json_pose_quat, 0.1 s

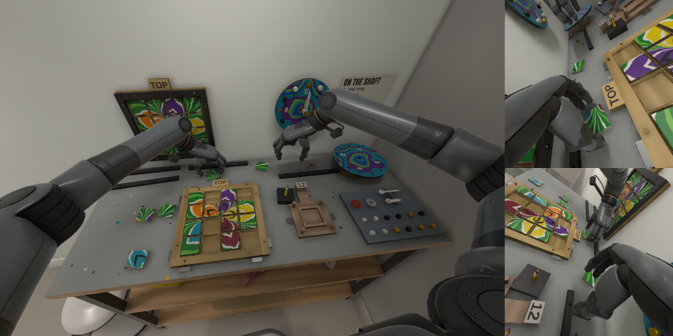R 595 -252 125, 0 0 -100, 40 92 0, 60, tips 17 8 124, 27 84 125, 6 84 125, -13 40 66. L 676 32 31, 1 0 -100, -12 99 0, 60, tips 17 -8 124, 27 -85 124, 6 -85 125, -13 -40 67. Base. Camera 131 -17 547, 71 -15 -69, -21 -98 0
{"right": {"position": [0.595, -0.252, 0.125], "rotation": [0.000, -0.206, -0.979, 0.000], "gripper": 0.060, "thumb": [0.017, 0.008, 0.124], "index": [0.027, 0.084, 0.125], "middle": [0.006, 0.084, 0.125], "ring": [-0.013, 0.040, 0.066]}, "left": {"position": [0.676, 0.032, 0.031], "rotation": [0.003, -0.058, 0.998, 0.001], "gripper": 0.060, "thumb": [0.017, -0.008, 0.124], "index": [0.027, -0.085, 0.124], "middle": [0.006, -0.085, 0.125], "ring": [-0.013, -0.040, 0.067]}, "base": [0.000, 0.000, 0.000]}

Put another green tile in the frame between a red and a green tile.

{"right": {"middle": [0.006, 0.085, 0.125], "ring": [-0.013, 0.040, 0.067]}, "left": {"position": [0.676, 0.032, 0.018], "rotation": [0.004, -0.058, 0.998, 0.001], "index": [0.027, -0.086, 0.124], "ring": [-0.013, -0.040, 0.066]}}
